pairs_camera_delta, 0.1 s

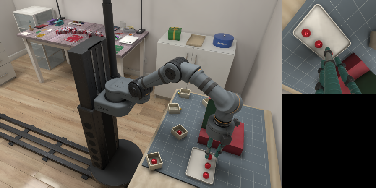R 316 265 887, 1 79 61, -91 -25 33, 36. Base. Camera 804, 0 -79 -61

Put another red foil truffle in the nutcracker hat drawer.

position x=+0 y=+12 z=+10 rotation rx=-0.1 ry=+0.0 rz=+0.0
